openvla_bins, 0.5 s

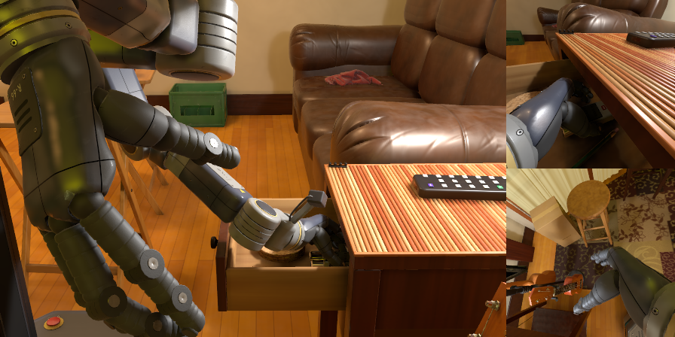R -31 37 309, 72 51 47, -18 79 -59, 96, tips 15 -12 123, 21 106 124, 4 106 125, -13 107 122, -28 104 102. L 177 170 952, 69 68 23, -18 48 -86, 58, tips 17 -10 125, 21 -83 125, 4 -83 125, -13 -107 122, -28 -104 102. Camera 539, -1 -93 -37

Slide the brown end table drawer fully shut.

128 128 128 128 128 128 255 128 128 128 128 128 128 128 128 128 128 128 128 128 128 128 95 102 109 130 127 130 154 128 128 128 128 128 128 128 128 128 128 128 128 128 128 128
